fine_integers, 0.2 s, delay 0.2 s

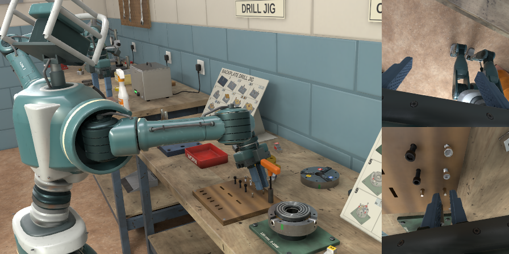R 531 -247 46, 4 -40 -92, 100 8 1, 16. L 269 318 312, 0 0 -100, 0 -100 0, 110. Base. Camera -267 -1118 628, 51 80 -31, 83 -55 -7
53132,-24697,4595,19123,20611,-3892,1624,26926,31795,31158,31399,31,20,11000,0,0,0

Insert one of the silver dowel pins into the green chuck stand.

53077,-24742,3542,19072,20543,-3941,1624,26926,31796,31158,31400,31,20,11000,0,6,0
